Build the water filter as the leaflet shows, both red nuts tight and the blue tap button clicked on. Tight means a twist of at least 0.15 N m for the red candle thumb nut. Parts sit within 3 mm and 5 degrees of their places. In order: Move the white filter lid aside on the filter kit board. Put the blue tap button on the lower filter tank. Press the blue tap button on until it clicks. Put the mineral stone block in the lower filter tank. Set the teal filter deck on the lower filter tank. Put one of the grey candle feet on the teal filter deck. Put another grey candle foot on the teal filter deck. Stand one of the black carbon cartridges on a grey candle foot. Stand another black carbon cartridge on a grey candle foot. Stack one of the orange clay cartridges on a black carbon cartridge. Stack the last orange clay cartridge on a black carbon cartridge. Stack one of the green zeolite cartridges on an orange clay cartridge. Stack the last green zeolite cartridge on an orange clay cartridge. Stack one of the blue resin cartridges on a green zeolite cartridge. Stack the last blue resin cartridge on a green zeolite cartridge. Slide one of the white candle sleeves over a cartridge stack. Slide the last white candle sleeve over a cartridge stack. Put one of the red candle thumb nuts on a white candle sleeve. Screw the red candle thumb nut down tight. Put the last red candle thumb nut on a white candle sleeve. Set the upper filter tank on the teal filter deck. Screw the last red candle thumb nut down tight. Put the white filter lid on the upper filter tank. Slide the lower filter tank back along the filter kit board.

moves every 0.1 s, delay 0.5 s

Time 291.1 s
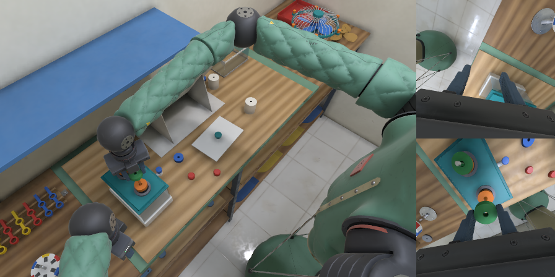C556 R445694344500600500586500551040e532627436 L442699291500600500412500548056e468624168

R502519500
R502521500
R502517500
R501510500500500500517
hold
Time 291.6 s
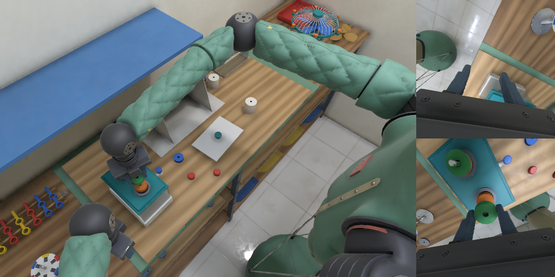C556 R445701344500600500586500551040e531630436 L442699291500600500412500548056e468624168

hold
hold
hold
hold
hold
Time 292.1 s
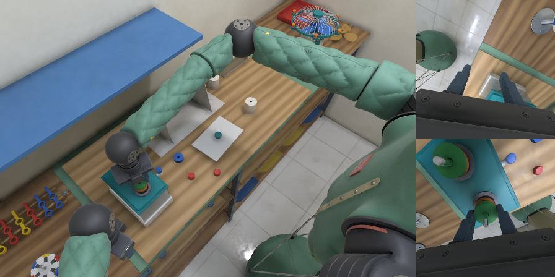C556 R445710344500600500586500551040e531636435 L442699291500600500412500548056e468624168

hold
R502499501
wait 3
R502491500
R502483501500500500507
R502470502500500501500
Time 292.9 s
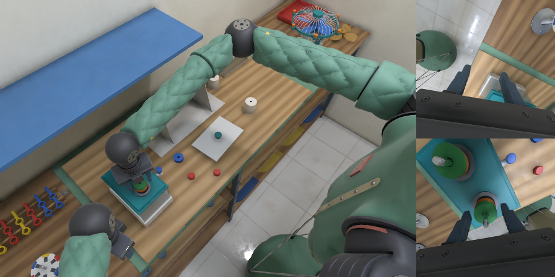C556 R445710344500600500586500551057e531636435 L442699290500600500412500548056e468624168

R504461505501500501500 L502498501500500500507
R508456517501501501500 L506497506
R513459530501501501500 L510496512
R518464541501502501500 L517498524
R521471545500502501500 L524501536
R523476548500503500500 L529504545
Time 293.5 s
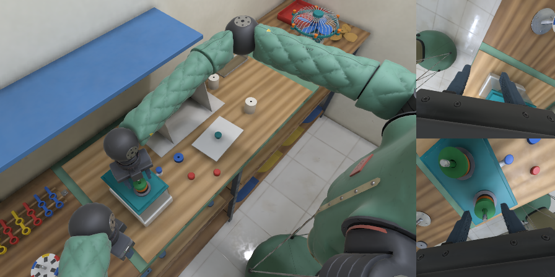C556 R445704344500600500586500551063e532632436 L442699290500600500412500548056e468624168

R525480548500503500500e531490529 L530506548e469489551
R526482546500503500500 L529507548e470489554
R527484546500504500500 L528507548e471492558
R529484545500504500500 L526508549e472494562
R531486546500504500500 L525509552e474496567
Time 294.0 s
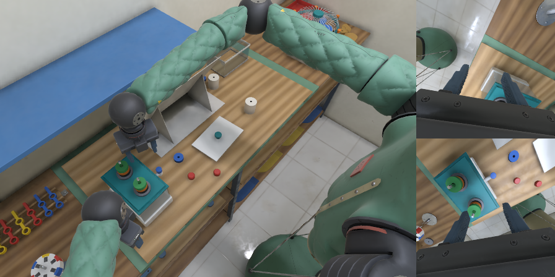C556 R452685360498600502587501549064e543622449 L448699300500600500412500548063e462621176

R532488546500504499500 L521510553e478499568
R532489545500504499500 L516510553e482502567
R533487544500504500500 L510510554e485504566
R536489543500504500500 L506514554e488508567
R538489543500504499500 L503517554e491510565
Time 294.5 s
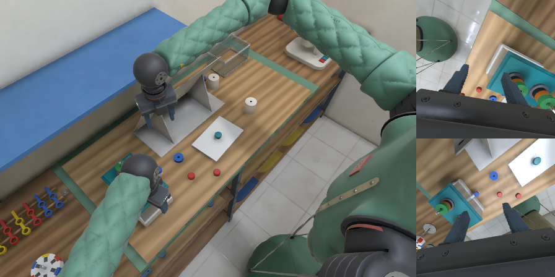C556 R465676385497600502590502543064e563616466 L462703326500600500412500548063e447616205

R537490541500504499500 L501520552
R537491542500505500500 L500525550
R537493541500505500500 L500528547
R537494542500505499500e546505512 L501532546
R537494542500505499500e544503509 L502534543
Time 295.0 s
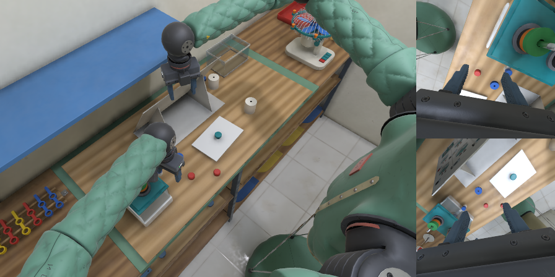C556 R482671409498600501593502536064e588615479 L469710354500600500412500548063e438616238

R536495543500505499500e543504507 L502536538
R533498544500504500500e543508506 L502536530
R530501546500504500500e539509504 L501529519
R525503547500505499500e531508502 L500519508
R518506548500505499500 L499509501
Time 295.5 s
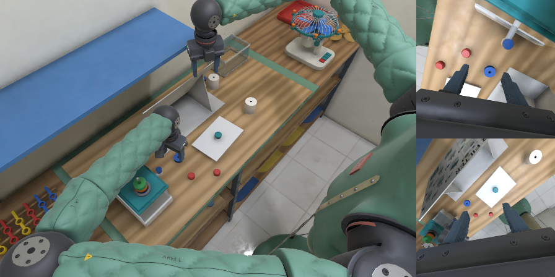C556 R501667431498600501596501529064e614616487 L469724381501600500412501548063e436624267

R511510550500504500500
R503516551500504500500
R495520551500505500500
R488523547501504500500e485507501
R483525544501504500500
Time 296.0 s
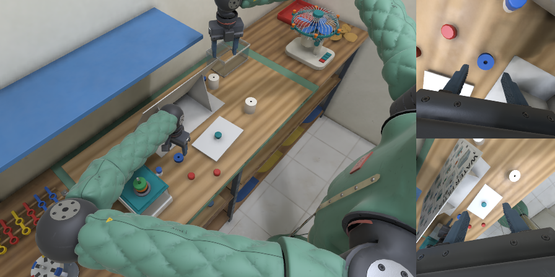C556 R517667456499600500598501521064e639618490 L469741395500600500412500548063e438634283

R479528540501504500500
R477531536501504500500
R475535533501503500500
R476538530501503500500
R477540526501503501500
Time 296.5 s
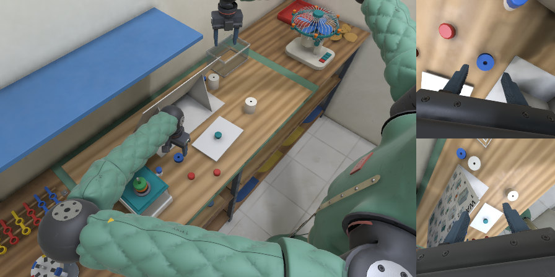C556 R517677483499600500599501513064e645623491 L469742395500600500412500548063e438635283

R478543523501503501500e461518497
R481546519500503500500
R482547515
R485550511501501501500
R488551508501501501500
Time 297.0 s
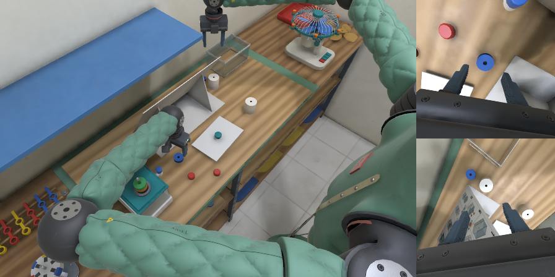C556 R506695503500600500600500506064e632629491 L469742395500600500412500548063e438635283

R492550505
R494544502
R497534500
R499521499
R500508498
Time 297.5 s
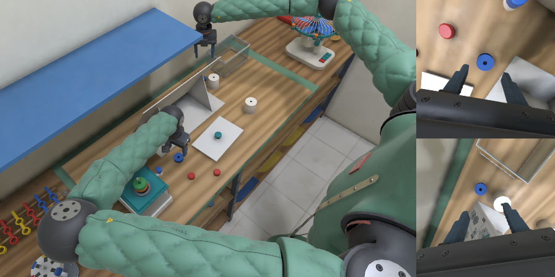C556 R496720514500600500600500502064e619639489 L469742395500600500412500548063e438635283

hold
hold
hold
R500498499
hold
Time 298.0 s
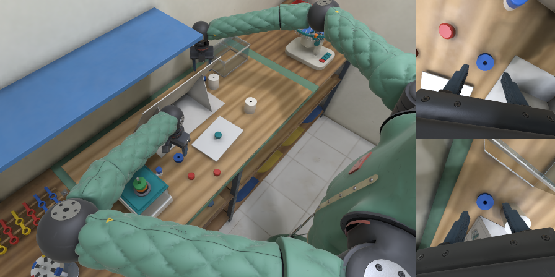C556 R493741516500600500600500501064e613649487 L469742395500600500412500548063e438635283

R499498498 L500499498
R499497497 L500499497
hold
hold
hold
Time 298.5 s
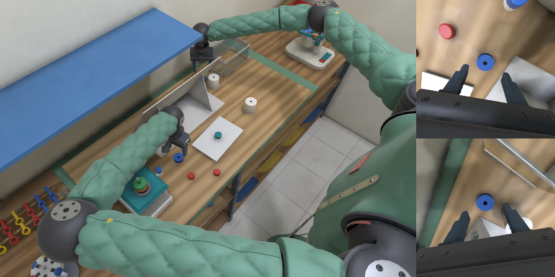C556 R493742516499600500600501501064e613649487 L469741395500600500412500548063e438635283

L500505498e502504509
L500513498e503511512
L501523499e503518511
L501530499
L500525498500500501500
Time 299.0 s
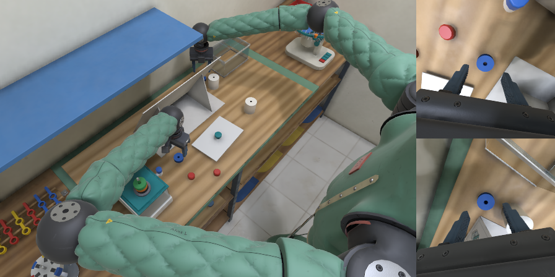C556 R493742516499600500600501501064e613649487 L469742395500600500412500548063e438635282

L500515498
L500506498
L501501499500500500500
hold
L500498499500500500467
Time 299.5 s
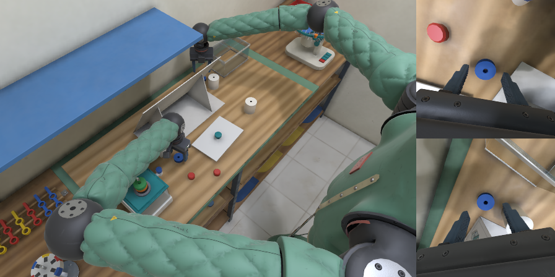C556 R493742516500600500600500501064e613649487 L469752395500600500412500548063e439639285

hold
L500499499
hold
hold
hold
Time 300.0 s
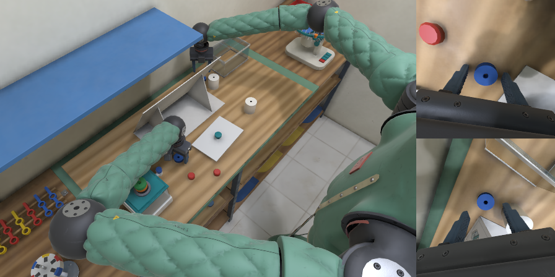C556 R493742516499600500600501501064e613649487 L470755395500600500412500548063e439642286

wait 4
L500493498
L500485498
L498472496
L496462492e498483493
L492454486e496475484
R500498498 L488451480e496474478
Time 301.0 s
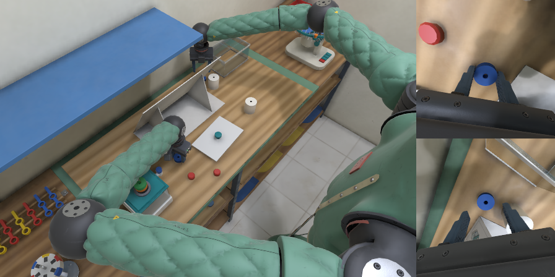C556 R493742516499600500600501501064e613649487 L469755395500600500412500548041e439642286

L486453474e496479471
L486451471e497478468
L492454470e498481468
L494452472e500478472
L489453473e501480472
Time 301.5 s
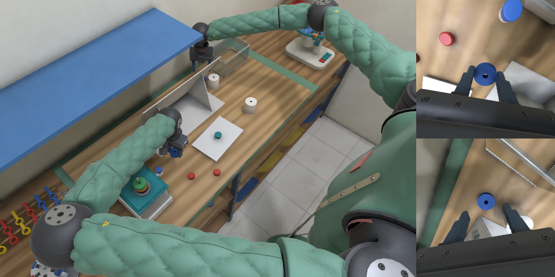C556 R493742516499600500600501501064e612648487 L467738391499600500412499548041e438633280

L481457475e502483472
L469462476
L460468477
L455473479
L455477481e502495483
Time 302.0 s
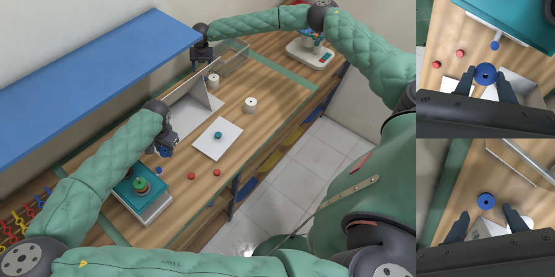C556 R493742516499600500600501501064e613649487 L461714377499600500412499548041e436619260

L456481482
L460486484
L471495488
L483502493
L493504496
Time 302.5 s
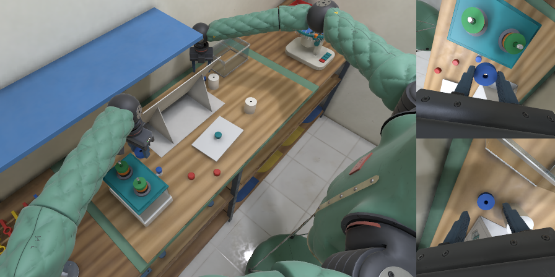C556 R493742516499600500600501501064e612649487 L443697365500600500412500548041e438612243

hold
hold
hold
hold
R501505499 L502504498
